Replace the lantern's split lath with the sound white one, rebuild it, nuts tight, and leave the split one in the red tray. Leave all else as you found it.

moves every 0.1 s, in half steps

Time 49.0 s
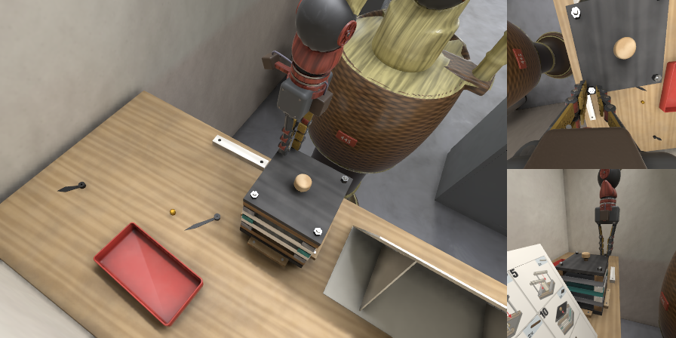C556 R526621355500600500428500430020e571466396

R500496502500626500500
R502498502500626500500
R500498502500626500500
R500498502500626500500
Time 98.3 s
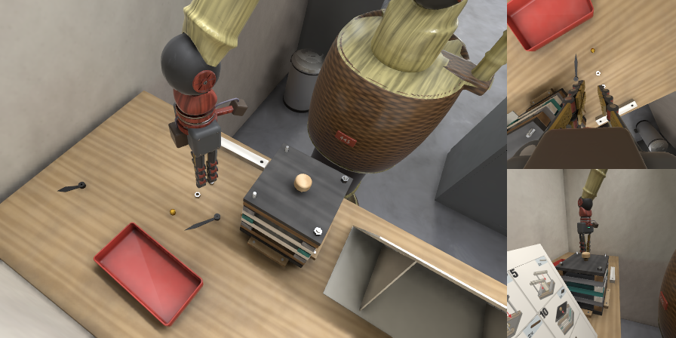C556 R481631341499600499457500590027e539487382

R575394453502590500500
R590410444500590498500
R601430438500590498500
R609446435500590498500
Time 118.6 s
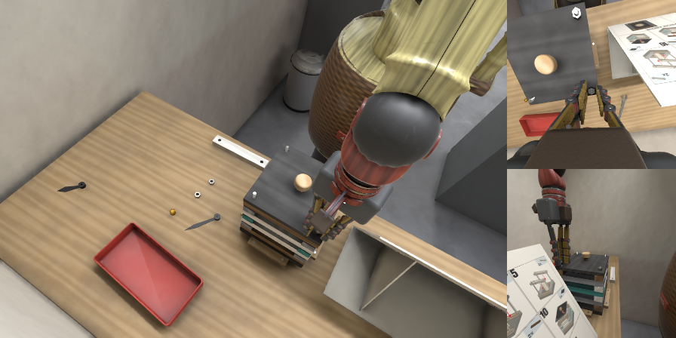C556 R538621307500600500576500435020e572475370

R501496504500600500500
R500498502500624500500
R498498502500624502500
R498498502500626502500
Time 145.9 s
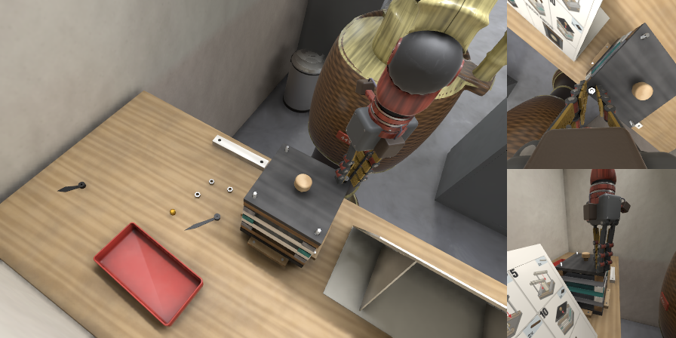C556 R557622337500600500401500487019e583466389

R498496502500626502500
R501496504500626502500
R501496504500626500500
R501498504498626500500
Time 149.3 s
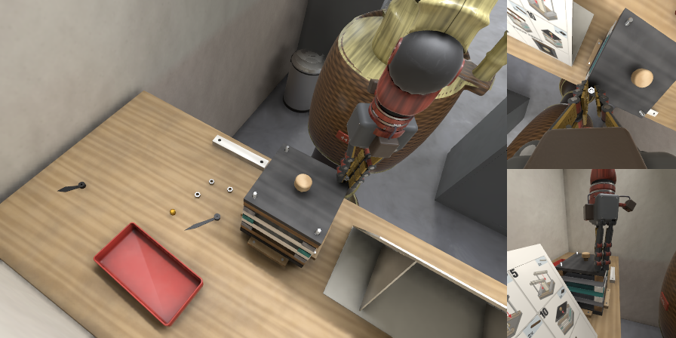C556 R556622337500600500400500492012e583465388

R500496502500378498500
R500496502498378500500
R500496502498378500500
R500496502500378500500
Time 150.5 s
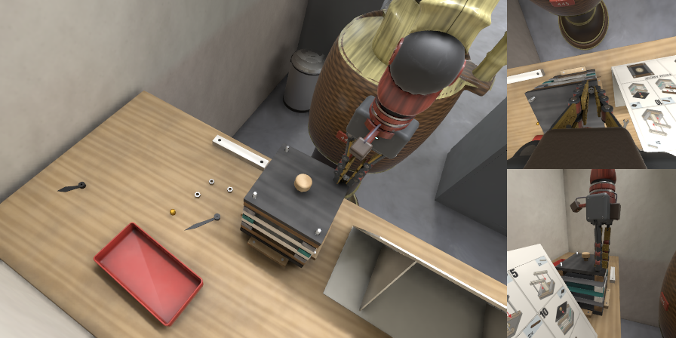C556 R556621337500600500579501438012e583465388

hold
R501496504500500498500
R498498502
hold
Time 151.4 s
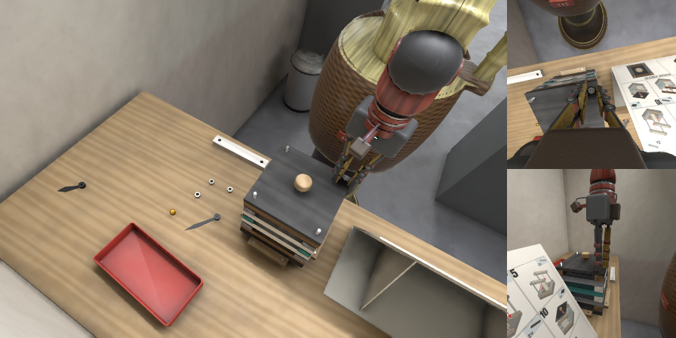C556 R556621337500600500571500430019e583465389

R501496504500624502500
R500498502500624500500
R498498502498626500500
R498498502500626500500
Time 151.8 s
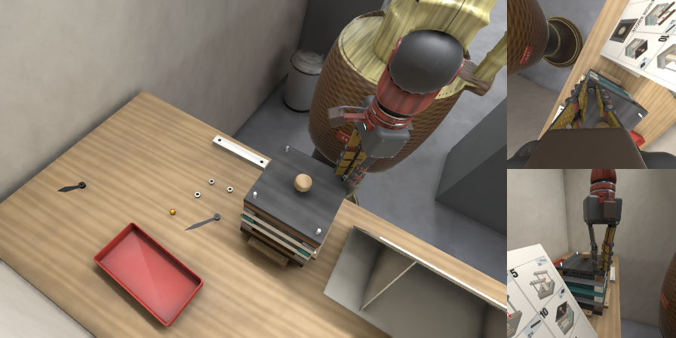C556 R556621337500600500490500400019e583465389

R500496502500626500500
R500496502500626500500
R499496504500626502500
R499498504500626502500
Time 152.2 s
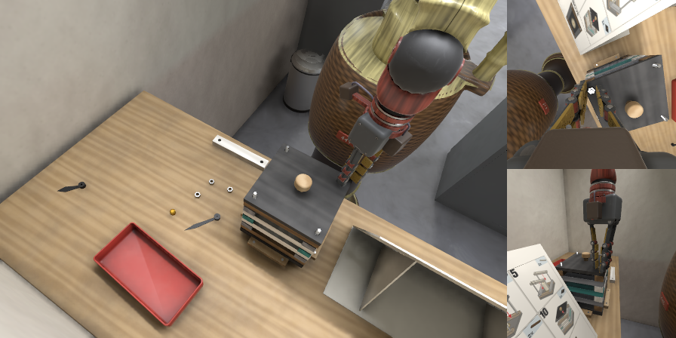C556 R556621337500600500416500446019e583465389

R500498502500624500500
R500498502500624500500
R499496504500626500500
R499496504500626500500
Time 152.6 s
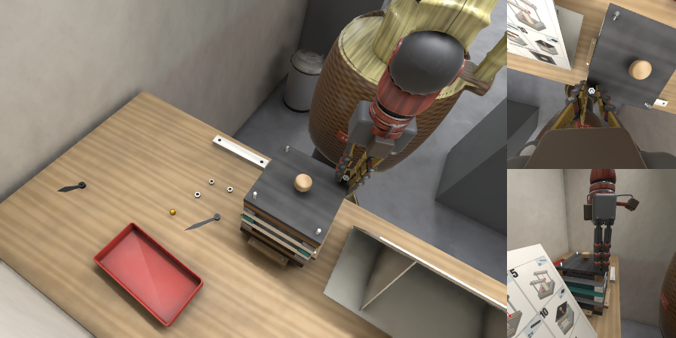C556 R556621337500600500405500532019e583465388

R501496504498626500500
R500498502500626500500
R500498502500626500500
R498498502500626500500
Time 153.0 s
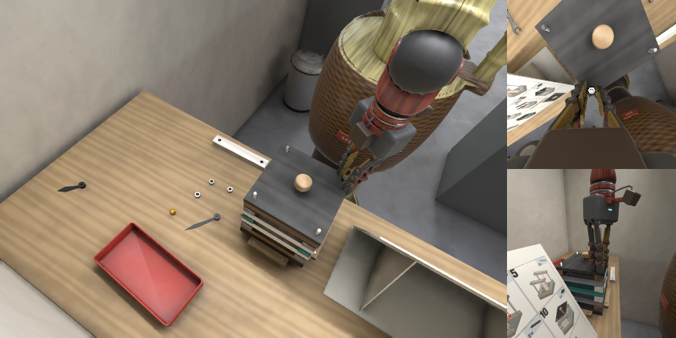C556 R556621337500600500466500594019e583465388

R501496504500624502500
R501496504500624502500
R500496502500626500500
R498498502498624500489
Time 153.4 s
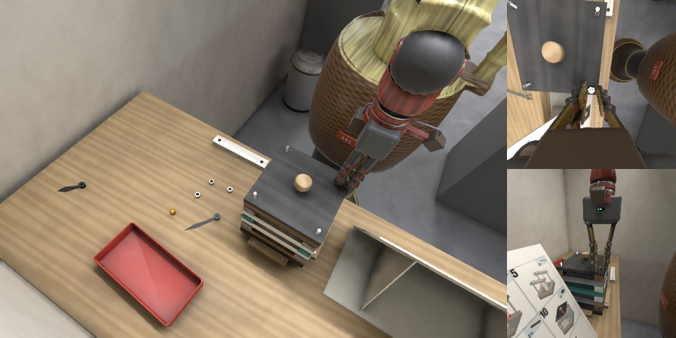C556 R557621337500600500552500585019e583465388

R499498504498610500500
R501498504500588500500
R501496504500552500500
hold
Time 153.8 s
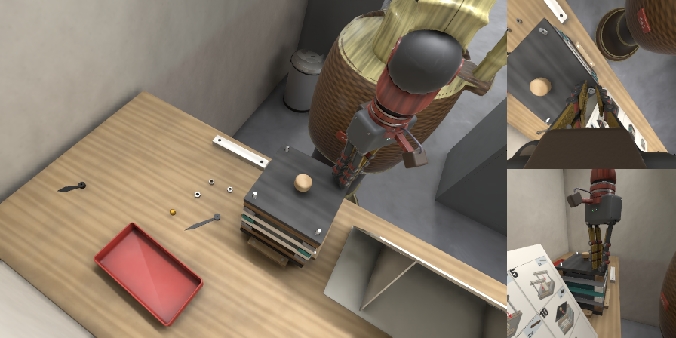C556 R556621337500600500592500539016e583465389

hold
R500498502500500500500
hold
R500498502500500500496
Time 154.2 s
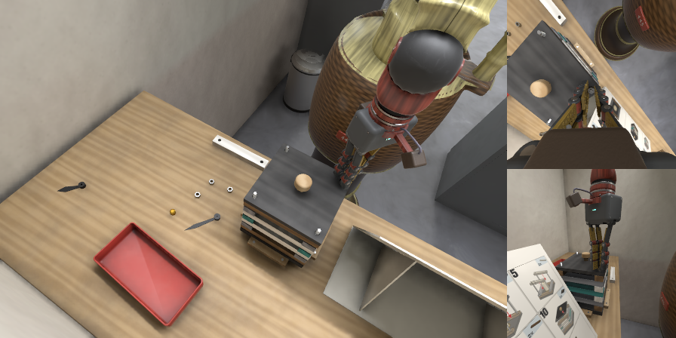C556 R556621337500600500593500537012e583465389

hold
hold
hold
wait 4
R498496502500452500500
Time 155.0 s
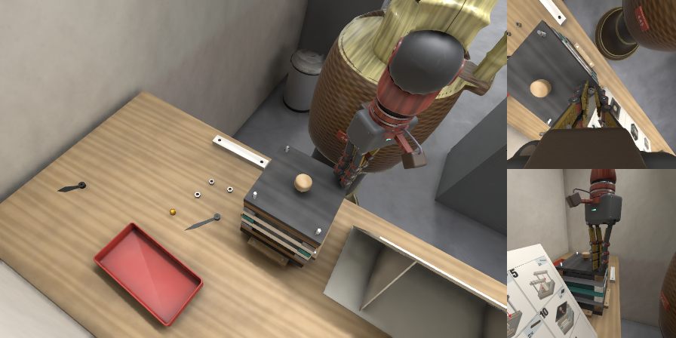C556 R556621337500600500592500539012e583465388

R498496502500402500500
R500496502500380498500
R500496502498378498500
R500496502498378498500
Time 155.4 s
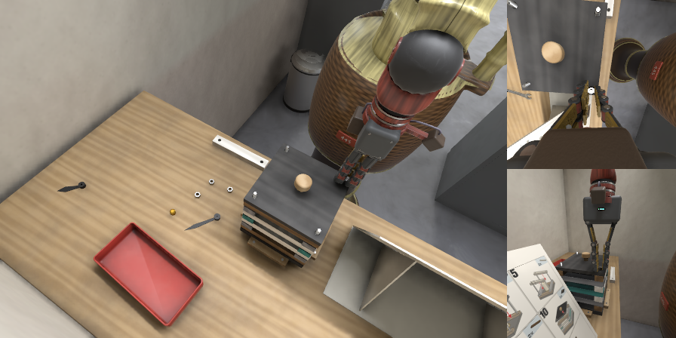C556 R556621337500600500531500595012e583465388

R500496502500378500500
R500496502500378500500
R500496502500378498500
R500496502500378498500
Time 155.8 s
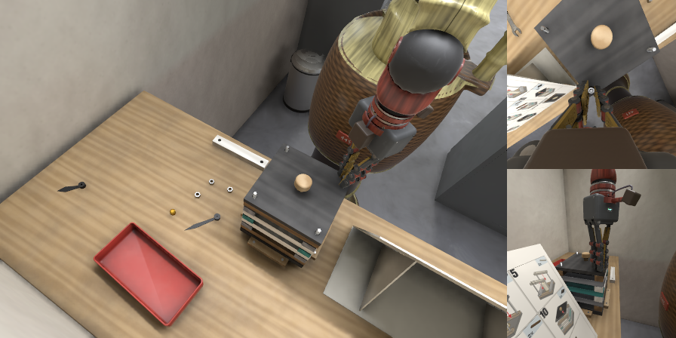C556 R556621337500600500447500585012e583465389

R500496502500378500500
R500496502500378500500
R500496502500378498500
R500496502500378498500
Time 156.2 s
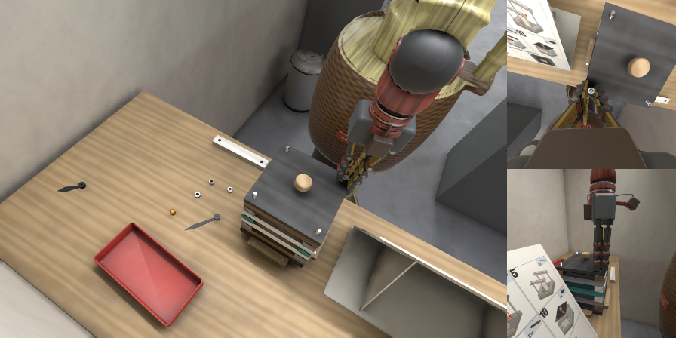C556 R556621337500600500401500514012e583465389

R500496502500378500500
R501496504500378500500
R501496504500378500500
R501496504500378498500
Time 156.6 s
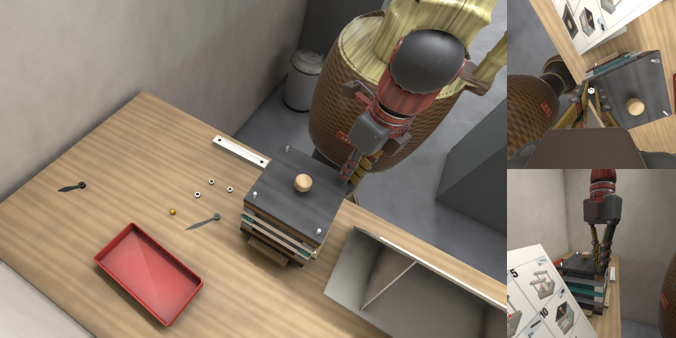C556 R556621337500600500425500433012e583465389

R501496504500378498500
R501496504500378500500
R501496504500378500500
R501496504500378500500
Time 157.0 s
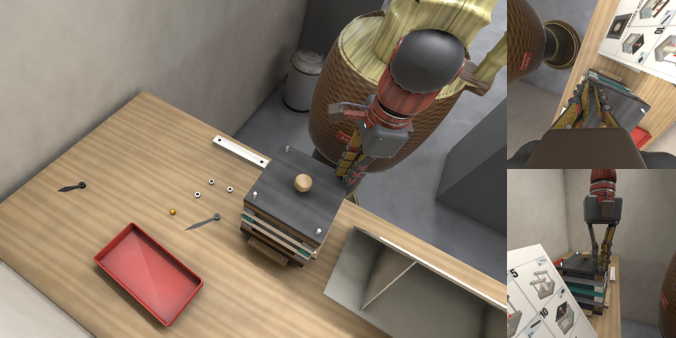C556 R556621337500600500503500400012e583465389

R501496504500378500500e500504498
R501496504500378500500
R501496504500386500510
R499498504500426500508
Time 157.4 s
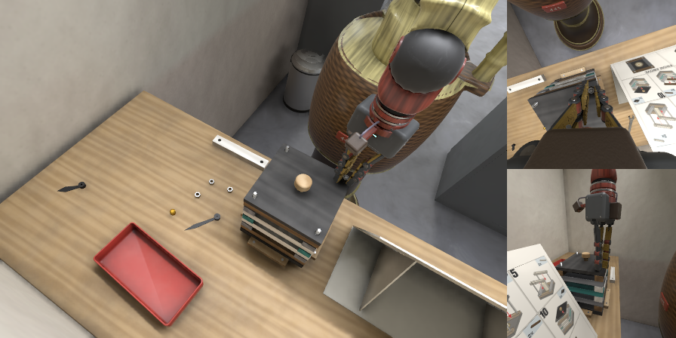C556 R557621337500600500575500434012e583465389

R499498504500470500500
hold
hold
hold
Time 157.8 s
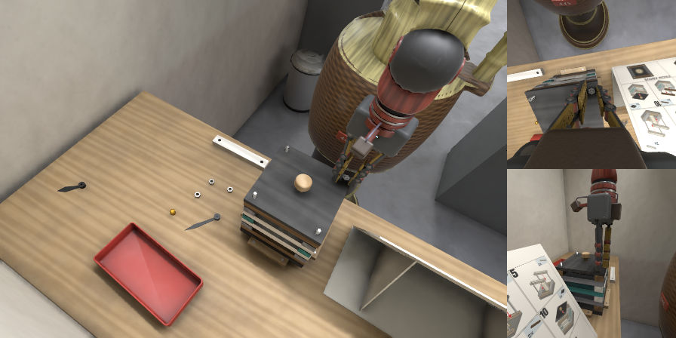C556 R556621337500600500579500439020e583465389

hold
R500496502
hold
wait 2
R498496502500550500500
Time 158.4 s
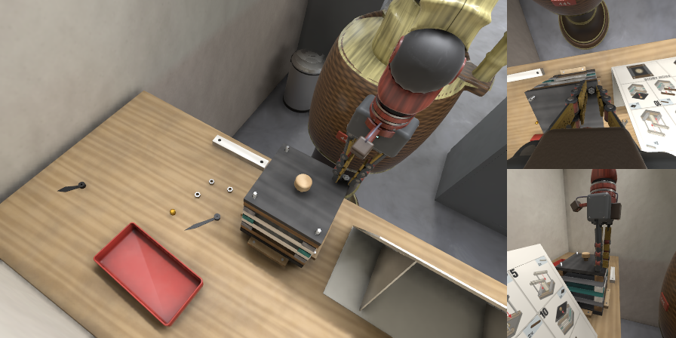C556 R556621337500600500577500436020e583465389

R498496502500600500500
R500498502500624500500
R500498502500624500500
R501498504500624500500
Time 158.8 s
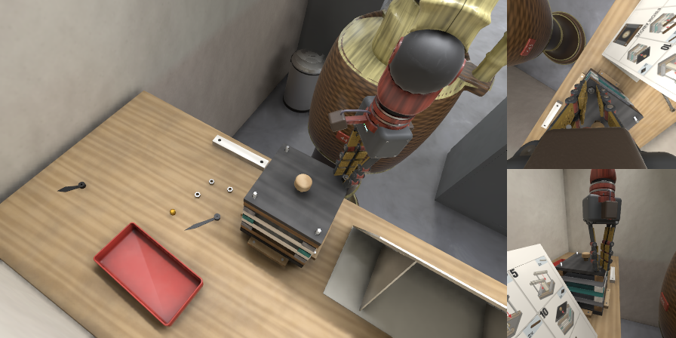C556 R556621337500600500502500400020e583465389

R499496504500626500500
R501496504500626500500
R500496502500626502500
R500498502500626502500
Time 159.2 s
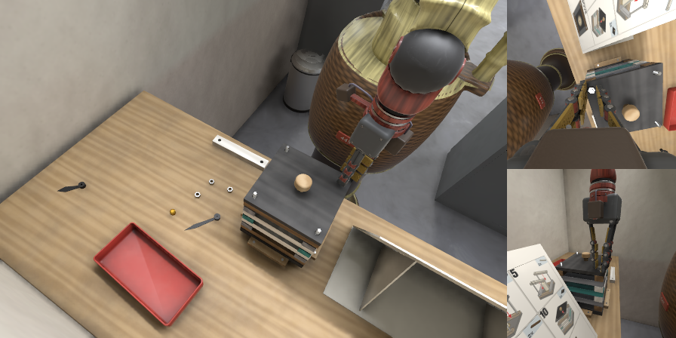C556 R557621337500600500423500437020e583465389

R498498502500626500500
R499498504498626500500
R499496504500626500500
R501496504500624500500
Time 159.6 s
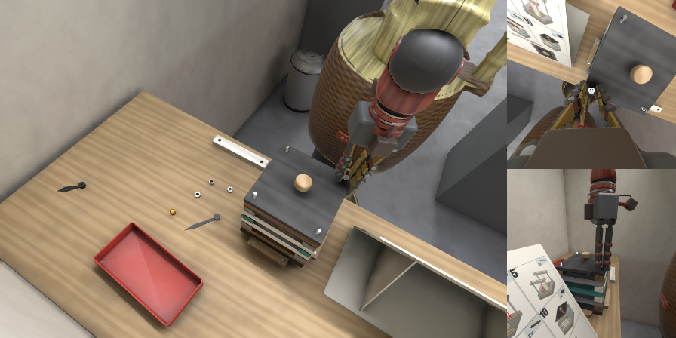C556 R556621337500600500402500521020e583465389

R500496502500624500500
R500498502500626502500
R500498502500626502500
R501498504500626500500
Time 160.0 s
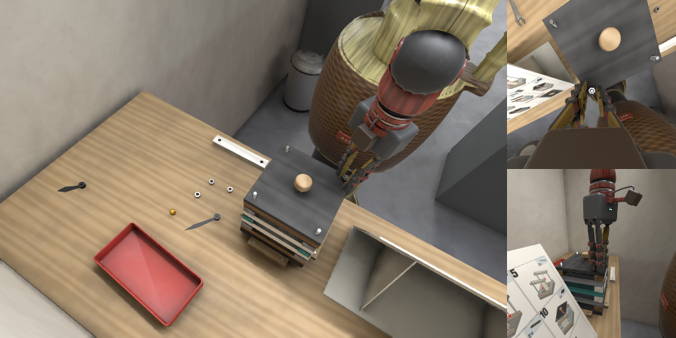C556 R557621337500600500455500589020e583465389

R499496504498626500500
R499496504498626500500
R501496504500624500500
R500498502500624500500
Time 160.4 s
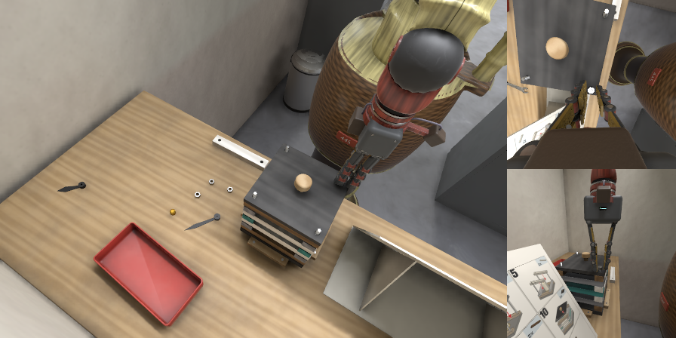C556 R557621337500600500542500591020e583465389

R500498502500622500488
R500498502500610500500
R499496504500590500500
R499496504500552502500
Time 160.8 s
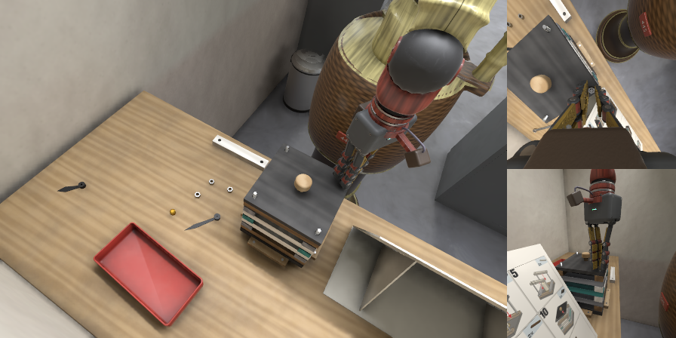C556 R556621337501600500591499540013e583465389

R501498504500520502500
hold
hold
R498496502500498500496
hold
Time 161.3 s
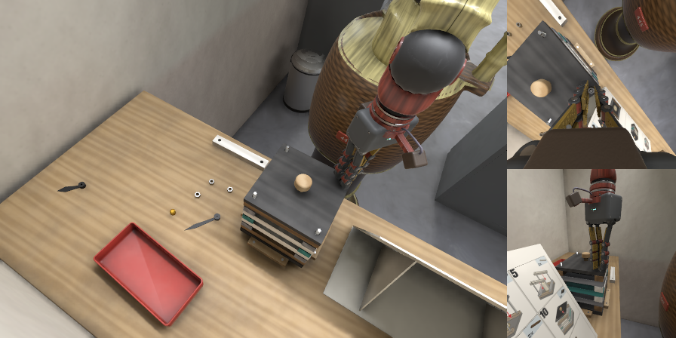C556 R556621337500600500593500537012e583465389

hold
R498496502498452498500
R498496502498404498500
R500496502500380500500
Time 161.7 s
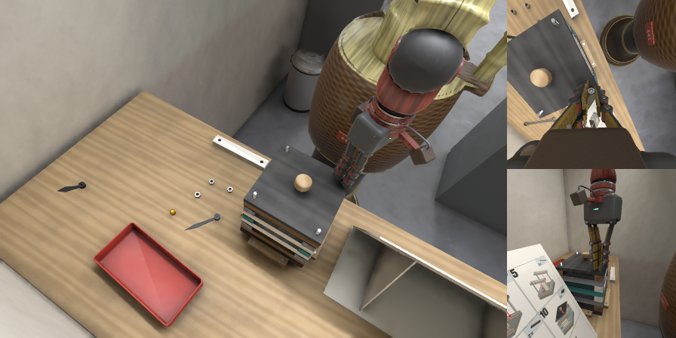C556 R556621337500600500576500565012e583465389

R500496502500378500500
R500496502500378500500
R500496502500378498500
R500496502500378498500
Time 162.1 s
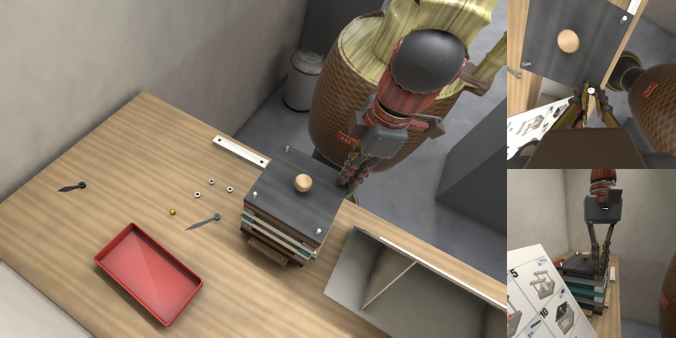C556 R556621337500600500499500600012e583465389

R500496502500378498500
R500496502500378500500
R500496502500378500500
R500496502500378498500
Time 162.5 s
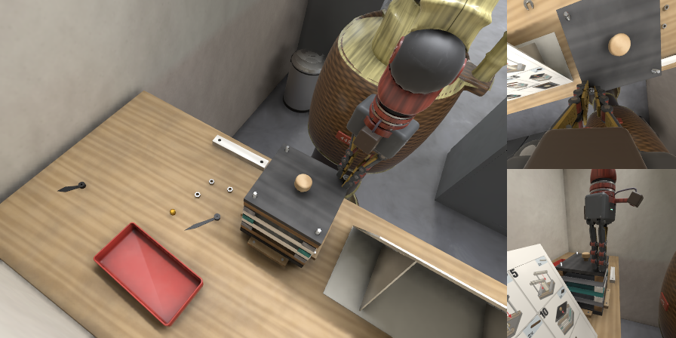C556 R556621337499600500423499563012e583465389

R500496502500378498500
R500496502500378498500
R500496502500378498500
R501496504500378498500
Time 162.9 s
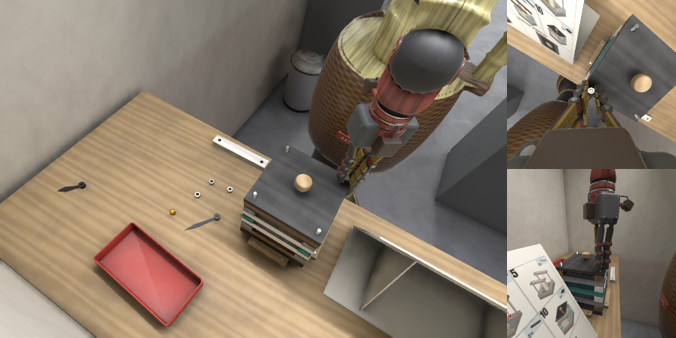C556 R556621337500600500402500482012e583465389

R501496504500378500500
R501496504500378500500
R501496504500378500500
R501496504500378498500
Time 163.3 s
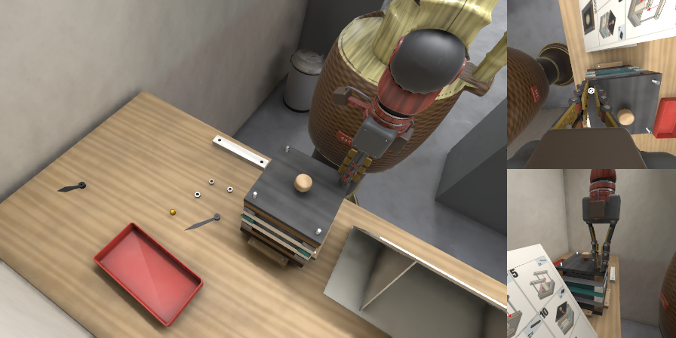C556 R556621337500600500451500413012e583465389

R501496504500378498500
R501496504500378498500
R501496504500378500500
R501496504500378500500
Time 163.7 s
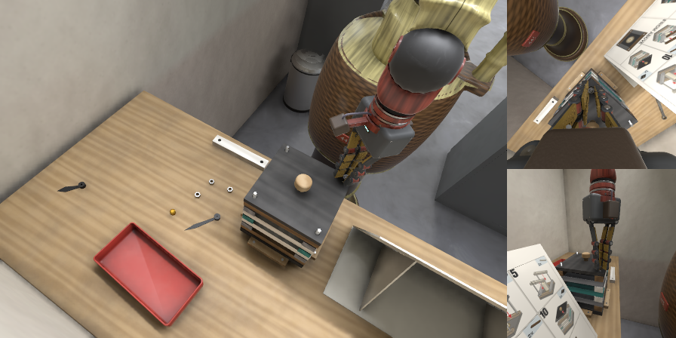C556 R556621337500600500535500406012e583465389

R501496504500386500510
R499496504500426500508
R499498504500470500500
hold
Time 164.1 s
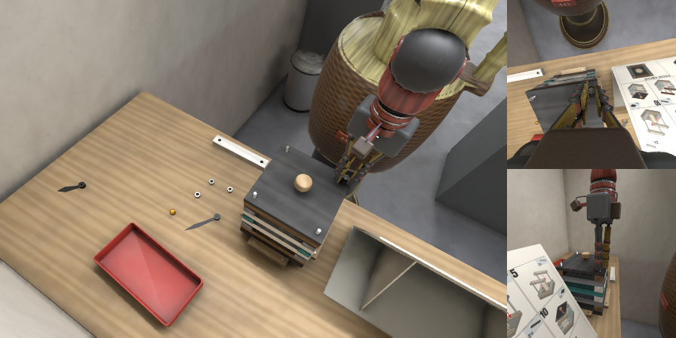C556 R556621337500600500579500439016e583465389

hold
hold
R500496502
R500496502
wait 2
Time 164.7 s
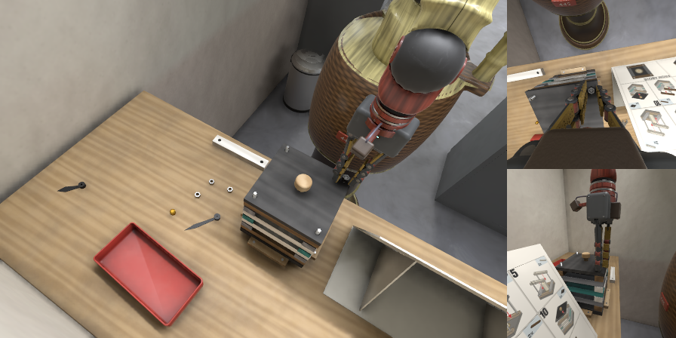C556 R557621337500600500579500438020e583465389

R498498502500550500500
R498498502500600500500
R501496504498624500500
R501496504498624500500
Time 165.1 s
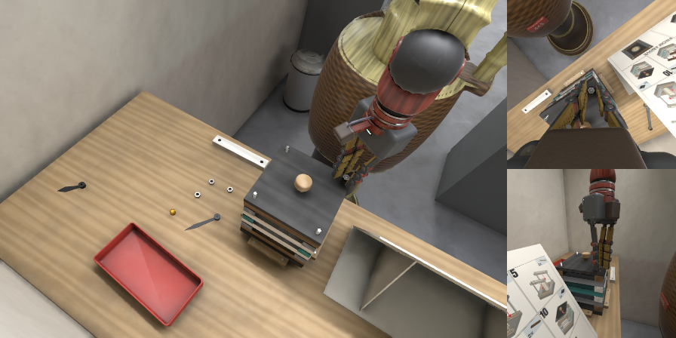C556 R556621337500600500534500406020e583465389

R501496504500626500500
R498498502500626500500
R498498502500626500500
R500498502500626500500
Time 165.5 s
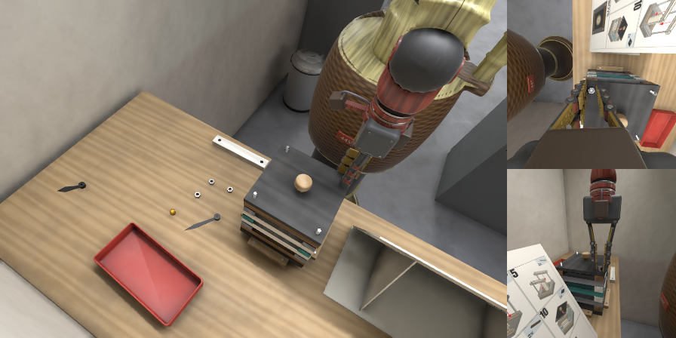C556 R556621337500600500448500415020e583465389

R500496502500626500500
R500496502500624502500
R499496504500624502500
R501498504500626500500
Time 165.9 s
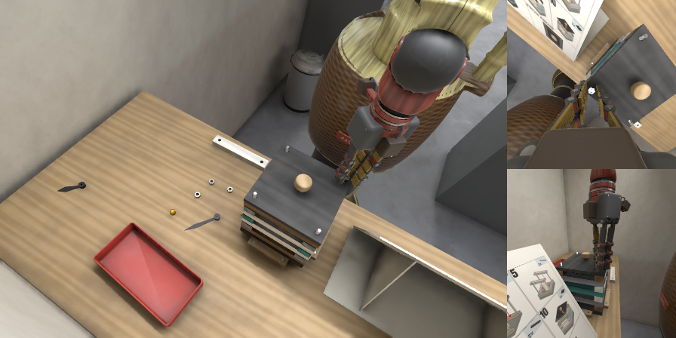C556 R556621337500600500401500487020e583465389

R499498504500626500500
R498496502500626500500
R500496502500626500500
R501496504498626500500
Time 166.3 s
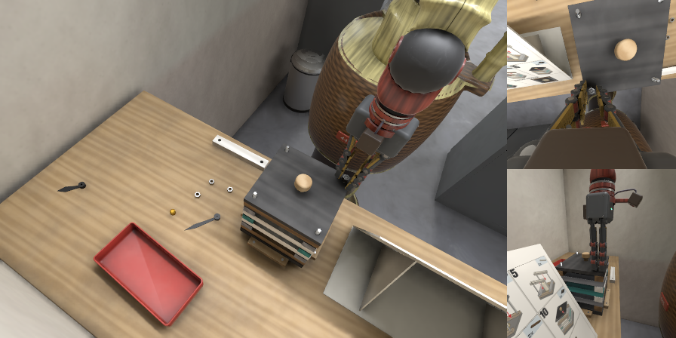C556 R556621337500600500429500570020e583465389

R501498504500624500500
R501498504500624500500
R498498502500626502500
R498496502500626502500
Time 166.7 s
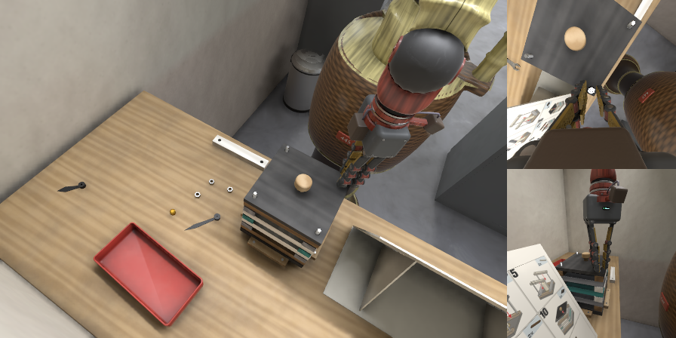C556 R556621337500600500510500600020e583465389

R500496502498626500500
R501496504498622500488
R501498504500610500500
R498498502500588500500
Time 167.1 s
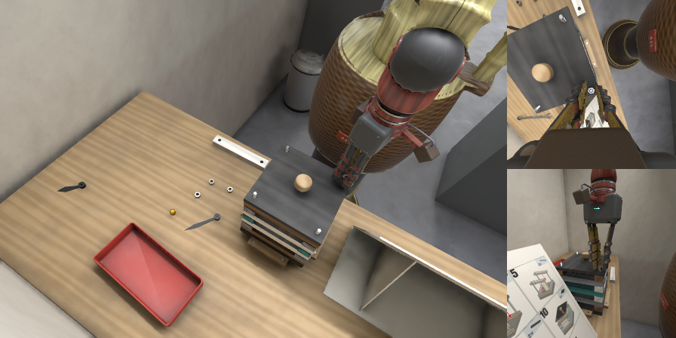C556 R556621337500600500582500558020e583465389

R500498502500552500500
R501496504500520500500
R501496504
hold
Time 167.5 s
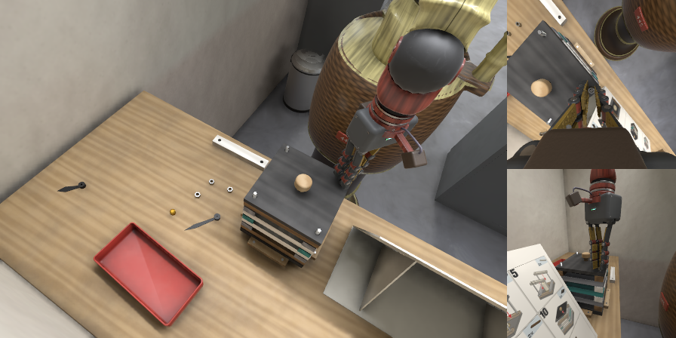C556 R556621337500600500593500537013e583465389

hold
R501496504500500500495
hold
R499496504500500500504
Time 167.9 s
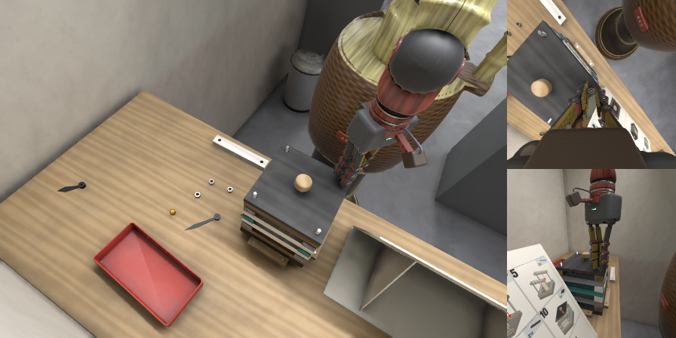C556 R556621337500600500593500537012e583465389

hold
R500496502500492500500
R500496502500452500500
R498496502500406500500
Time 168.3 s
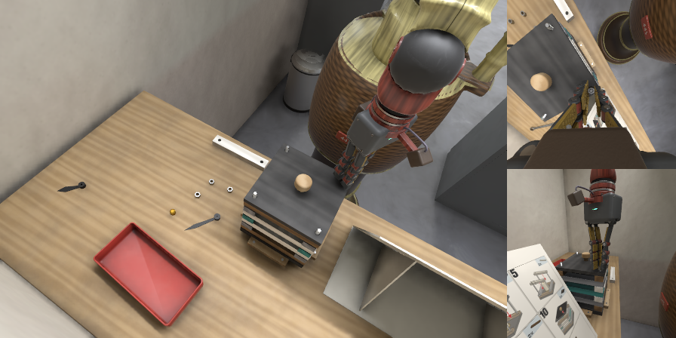C556 R556621337500600500582500557012e583465389

R498496502500382500500
R498496502500378498500
R500496502500378498500
R500496502500378498500
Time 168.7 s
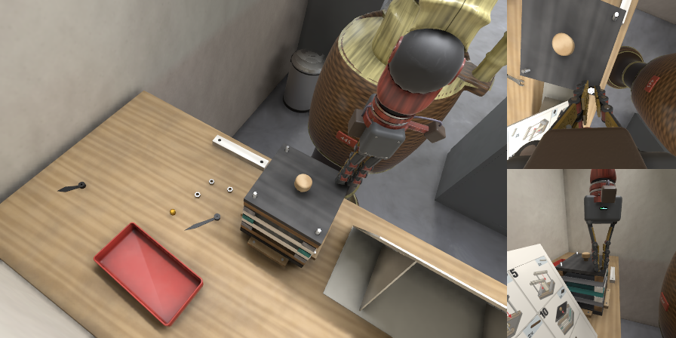C556 R556621337500600500510500600012e583465389

R500496502498378500500
R500496502500378500500
R500496502500378500500
R500496502500378498500
